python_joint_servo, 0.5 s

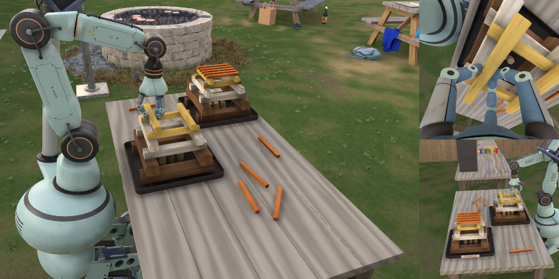R joints 18 -29 124 4 77 -4, 223 -59 212, -7 2 -100, 96 -26 -7, 15, tips 0 -22 146, 6 11 142, -6 11 142. Torso joints 80. Base. Camera -228 -1050 763, 49 70 -52, 82 -57 2
arm.servo_j([0.319, -0.498, 2.157, 0.070, 1.338, -0.070])
arm.gripper.move(0.015)
arm.move_thumb(0.000, -0.022, 0.146)
arm.move_index(0.006, 0.011, 0.142)
arm.move_middle(-0.006, 0.011, 0.142)
torso.move(0.080)
base.move(0.000, 0.000, 0.000)

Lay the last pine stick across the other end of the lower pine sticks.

arm.servo_j([0.313, -0.489, 2.198, 0.070, 1.288, -0.075])
arm.gripper.move(0.008)
arm.move_thumb(0.000, -0.017, 0.144)
arm.move_index(0.012, 0.008, 0.143)
arm.move_middle(-0.012, 0.008, 0.143)
